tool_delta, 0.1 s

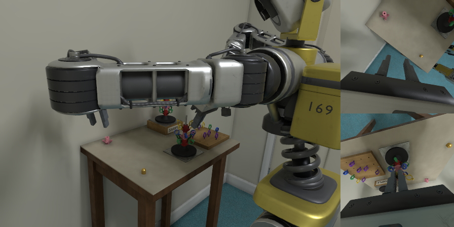R 111 319 846, -31 91 29, -67 0 -74, 7. L -215 281 726, 10 94 33, 95 0 -30, 36. Base. Camera 454, 2 31 95, 100 -5 0

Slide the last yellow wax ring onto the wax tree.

R498500503500500500501 L500500500 B500500500
